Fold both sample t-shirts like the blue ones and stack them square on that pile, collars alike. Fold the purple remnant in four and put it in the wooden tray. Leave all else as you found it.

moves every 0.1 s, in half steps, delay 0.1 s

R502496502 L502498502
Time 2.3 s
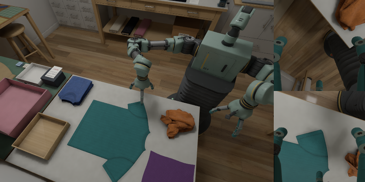C555 R505689377500600500585500448142t500418647i571541647m429541647e495649444 L613672321500600500415500553142t500582647i571459647m429459647e680627307

B500498500
B501493502
B502486504
R498500502 B503478505
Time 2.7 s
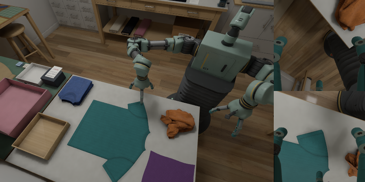C555 R505689377500600500585500448142t500418647i571541647m429541647e494649444 L612672321500600500415500552142t500582647i571459647m429459647e679627307

B503470506
B504463508
B505457510
B506452512
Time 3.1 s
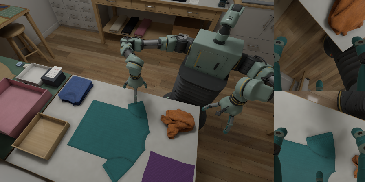C555 R493689380500600500586500450142t500418647i571541647m429541647e484649447 L602672327500600500414500551142t500582647i571459647m429459647e671627313

B507447513
B507442514
B508437515
B508434516
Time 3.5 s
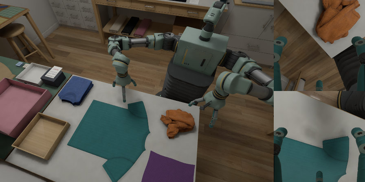C555 R475689383500600500588500453142t500418647i571541647m429541647e463649450 L586672334500600500412500547142t500582647i571459647m429459647e656627323

B509431516
B509429516
B509428517
B509428517
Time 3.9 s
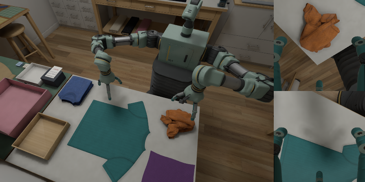C555 R450689388500600500590500457142t500418647i571541647m429541647e437649453 L563672344500600500410500543142t500582647i571459647m429459647e635627336

B509428517
B509429517
B509431517
L504498500 B509434516
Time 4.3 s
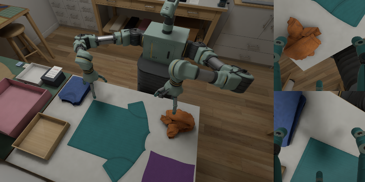C555 R425690391500600500592500462142t500418647i571541647m429541647e408649456 L540672353500600500408500539142t500582647i571459647m429459647e612627348

B508437514
B507442513
B506446513
B506452512
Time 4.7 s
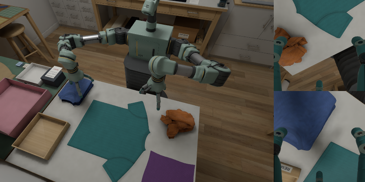C555 R403690393500600500594500465142t500418647i571541647m429541647e383649457 L520672359500600500406500535142t500582647i571459647m429459647e592627358

B505457510
B505464508
B504471507
B503478505
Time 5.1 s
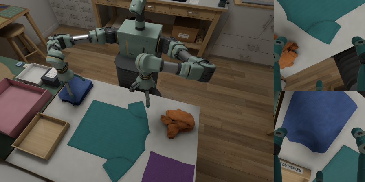C555 R389690393500600500595500468142t500418647i571541647m429541647e366649456 L507671363500600500405500532142t500582647i571459647m429459647e577627364

B501485504
hold
hold
hold
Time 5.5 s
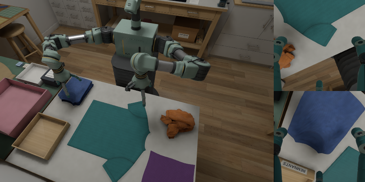C555 R385690393500600500595500469142t500418647i571541647m429541647e360648456 L503672364501600500405500531142t500582647i571459647m429459647e572627366

hold
hold
hold
hold
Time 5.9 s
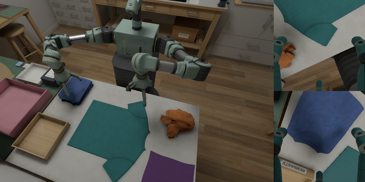C555 R385689393500600500595500469142t500418647i571541647m429541647e360649456 L503672364500600500405500531142t500582647i571459647m429459647e572627366

hold
hold
R508496500500496500500t500501501i498499501m502499501 L504502502500496500500t500498501i498501501m502501501
R512498498500490500500t500507502i492495503m508495503 L502506504500490500500t500493502i491505503m509505503
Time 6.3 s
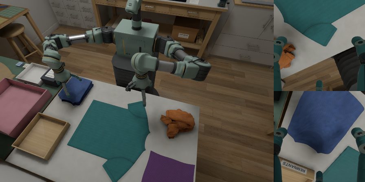C555 R385689393500600500595500469142t500418647i571541647m429541647e360649456 L503672364500600500405500531142t500582647i571459647m429459647e572627366

R518498496500484500500t500503501i497498501m503498501 L500512504500484500500t500496501i495503502m505503502
R520498496500482500500t500510503i486492504m514492504 L500512504500482500500t500488503i484509504m516509504
R524496494500482500500t500499498i502501498m498501498 L502514504500482500500t500499499i501499499m499499499
R524496494500480500500t500500498i501501498m499501498 L502514506500480500500t500492501i490506502m510506502
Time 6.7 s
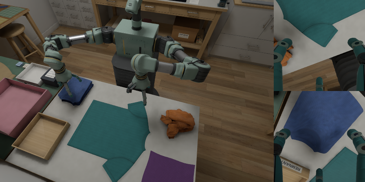C555 R388690392500600500598500478128t500426649i562535650m438535650e360649455 L503674365501600500403500522125t500573649i560465650m440465650e572628366

R526498493500478500500t500499498i504502497m496502497 L502516506500478500500t500504497i506497496m494497496
R526498493500478500500t500504499i500500498m500500498 L502516504500478502500t500500498i503498497m497498497
R526498493500476500500t500505500i498499499m502499499 L500518504500476500500t500500498i504498497m496498497
R528498493500476500500t500505500i497498500m503498500 L502520506500476500500t500495500i499500499m501500499
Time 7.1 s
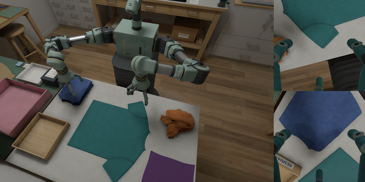C555 R392690391500600500599500489132t500426647i564537647m436537647e361649452 L503677365500600500401500511128t500573647i562464648m438464648e572631365

R528498493500474500500i496498500m504498500 L500520506500474500500t500496500i497502499m503502499
R530500491500472500500t500502500i496498500m504498500 L500522506500472500500t500495500i497502500m503502500
R530500491500472500500t500502500i496498500m504498500 L500522506500472500500i497502500m503502500
R530500491500472500500t500506500i496498500m504498500 L500522506500472500500i496502500m504502500
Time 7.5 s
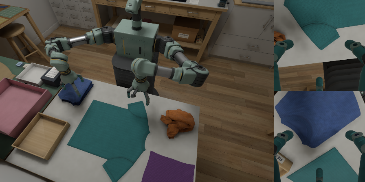C555 R397690389500600500600500507121t500431647i559534647m441534647e363650448 L503681366500600500400500493120t500567647i559466647m441466647e572634364

R530500491498472500500t500508500i496498500m504498500 L500522508500472500500t500499500
R530498491498470500500t500509500i493496500m507496500 L502522506498470500500t500495500i496502500m504502500
R530500491500470500500t500507500i496498500m504498500 L502524508498470500500t500498500i496502500m504502500
R532500491500468500500t500506500i494496500m506496500e513498474 L500524506500470500500t500494500i496502500m504502500
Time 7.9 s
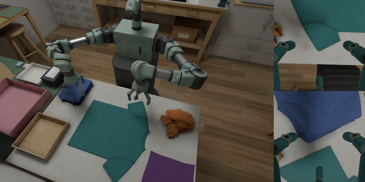C555 R402690387500600500597500525106t500440647i554531647m446531647e364651444 L502685367501600500403501475111t500563647i555468647m445468647e571638363

R532502491500468500500t500505500e513502474 L500524506500468502500t500492500i496502500m504502500
R530500491500468500500t500505500i493496500m507496500 L500524506500468502500t500491500i493504500m507504500
R530502491500470500500t500505500i496498500m504498500 L500524508500468500500t500493500i496503500m504503500
R530502493500470500500t500506500i496498500m504498500 L500524506500470500500t500494500i494504500m506504500
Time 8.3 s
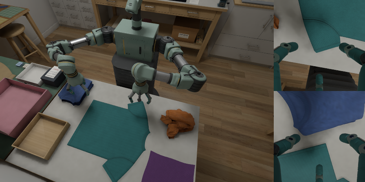C555 R407691386500600500590500544093t500447647i548527647m452527647e367651440 L502690368500600500410500457096t500554647i549471647m451471647e571643363

R530504491498470500500t500505500i496498500m504498500 L500524506500470500500t500495500
R528506491498470500500t500506500i496498500m504498500 L500524506500470500500t500495500i493504500m507504500
R528510491500470500500i496498500m504498500 L500524508500468500500t500495500i496502500m504502500
R528514491500470500500t500505500i496497500m504497500 L500524508500470500500t500496500i496502500m504502500
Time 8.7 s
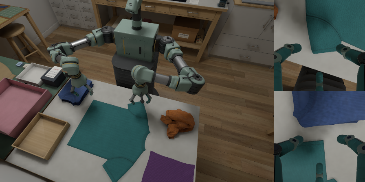C555 R412692384500600500580500560082t500454647i543525647m457525647e369653436 L502695368500600500420500440083t500548647i543475647m457475647e571647362

R526516491500470500500t500505500i496497500m504497500 L500524506500470500500t500495500i496502500m504502500
R526520491500470500500t500505500i493496500m507496500 L500522506500472500500t500495500i496503500m504503500e496532498
R524522492500472500500t500505500i496498500m504498500 L500522506500472500500t500495500i496503500m504503500
R524524492500472500500t500505500i495498500m505498500e516520480 L500522508500472500500t500495500i496503500m504503500
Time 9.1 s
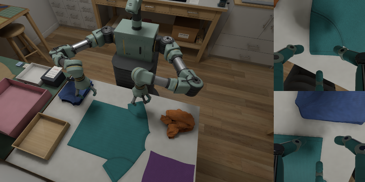C555 R417696382500600500568500574069t500460647i538522647m462522647e371657432 L502700369500600500432500427072t500542647i539478647m461478647e571652362

R522524492500474500500i495497500m505497500 L500520506498472500500t500495500i495502500m505502500
R522524492498474500500t500505500 L500520506498474500500t500494500i495502500m505502500
R520526494498474500500i495497500m505497500 L500518506500476500500i495502500m505502500
R520526494498476500500t500504500i495497500m505497500 L500518506500476500500t500495500i495503500m505503500
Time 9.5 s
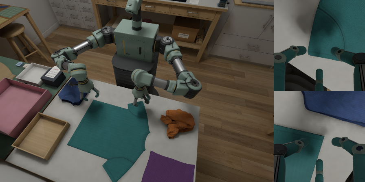C555 R421701380500600500555500584058t500465647i533519647m467519647e374661430 L502704370500600500445500416060t500535647i534480647m466480647e570657362

R518524494500478500500i495497500m505497500 L500516506500476500500i495503500m505503500
R518524494500480500500t500508498i492495498m508495498 L500516504500478500500t500496500i495503500m505503500
R516522494500480500500t500517495i482490493m518490493 L500514504500480500500i495503500m505503500
R514522496500482500500t500502500i498499500m502499500 L500514504500482500500t500493498i493504498m507504498
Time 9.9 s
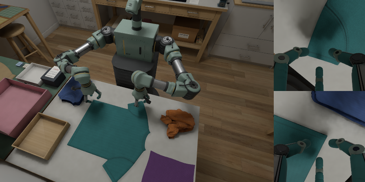C555 R424706379500600500542500591041t500472646i525514646m475514646e376666427 L502707371500600500458500409048t500530647i528484647m472484647e570660362

R512518496500482500500t500503499i495497499m505497499 L500512506500484500500t500498500i497502500m503502500
R512516496500486500500t500493502i506503503m494503503 L500510506500486500500t500494498i492505497m508505497
R508508498500490502500i504502502m496502502 Lt500488496i485509494m515509494
Lt500502501i501499501m499499501
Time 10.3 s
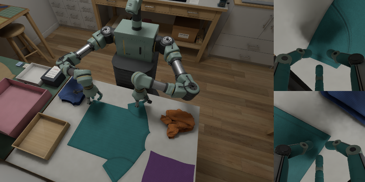C555 R426709377500600500533500594033t500475645i521512645m479512645e378670426 L501709371500600500467500406033t500525645i521488645m479488645e570663362

L502498502500498500500t500506502
R500498502
Li504498501m496498501
hold
